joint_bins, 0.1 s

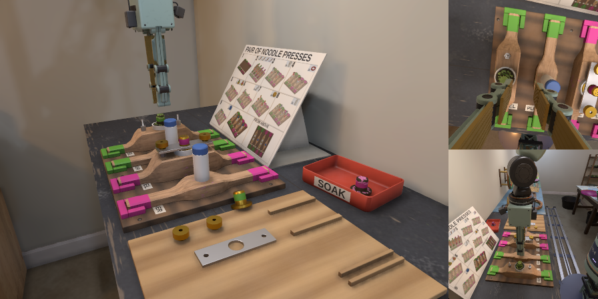R joints -14 29 127 -3 24 17, 596 136 153, 0 -2 -100, 0 -100 2, 41. Torso joints 146. Camera 398 -697 329, 38 85 -37, 90 -42 -3

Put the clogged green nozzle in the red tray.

124 130 127 128 126 132 59 128
